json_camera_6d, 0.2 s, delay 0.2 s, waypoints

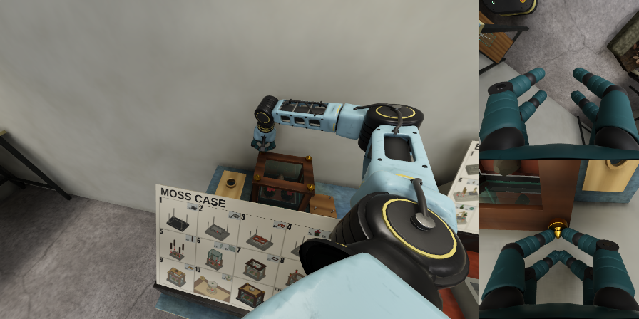R 101 -59 758, 6 44 90, -99 -12 12, 8, tips 16 -13 130, 19 11 129, -19 5 130, -19 -4 130. L -552 303 264, 0 71 70, -84 38 -39, 36, tips 19 26 131, 19 -26 131, -19 -26 131, -19 26 131. Base. Head -39 44. Camera 699, 0 -72 -69
{"right": {"position": [0.101, -0.059, 0.758], "rotation": [-0.160, 0.891, -0.425, -0.985, -0.120, 0.121], "gripper": 0.008, "thumb": [0.016, -0.013, 0.130], "index": [0.019, 0.011, 0.129], "middle": [-0.019, 0.005, 0.130], "ring": [-0.019, -0.004, 0.130]}, "left": {"position": [-0.552, 0.303, 0.264], "rotation": [0.546, 0.587, -0.598, -0.838, 0.380, -0.392], "gripper": 0.036, "thumb": [0.019, 0.026, 0.131], "index": [0.019, -0.026, 0.131], "middle": [-0.019, -0.026, 0.131], "ring": [-0.019, 0.026, 0.131]}, "base": [0.000, 0.000, 0.000], "head": [-0.675, 0.769]}

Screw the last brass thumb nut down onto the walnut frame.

{"right": {"position": [0.100, -0.059, 0.760], "rotation": [-0.092, 0.898, -0.431, -0.995, -0.070, 0.068], "gripper": 0.000, "thumb": [0.019, 0.012, 0.116], "index": [0.019, -0.023, 0.107], "middle": [-0.019, -0.027, 0.105], "ring": [-0.019, 0.029, 0.104]}, "left": {"position": [-0.551, 0.301, 0.265], "rotation": [0.546, 0.587, -0.598, -0.838, 0.379, -0.393], "gripper": 0.036, "thumb": [0.019, 0.026, 0.131], "index": [0.019, -0.026, 0.131], "middle": [-0.019, -0.026, 0.131], "ring": [-0.019, 0.025, 0.131]}, "base": [0.000, 0.000, 0.000], "head": [-0.674, 0.769]}
